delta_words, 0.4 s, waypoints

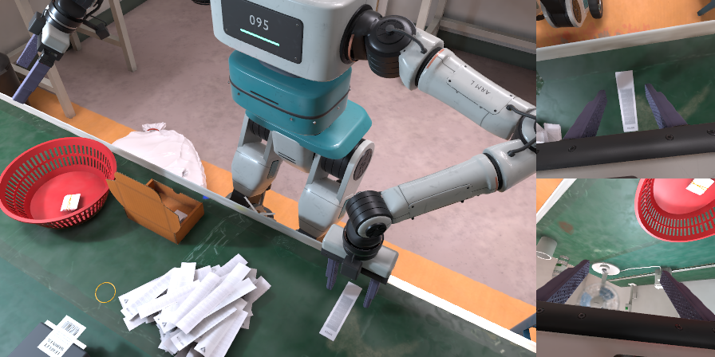R -559 608 857, -69 70 -20, 28 1 -96, 128. L 158 851 455, 0 100 0, 86 0 -51, 70. Base. Camera 881, -1 74 67, 100 1 0

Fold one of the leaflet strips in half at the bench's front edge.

R right 0 L left 16 up 3 near 26
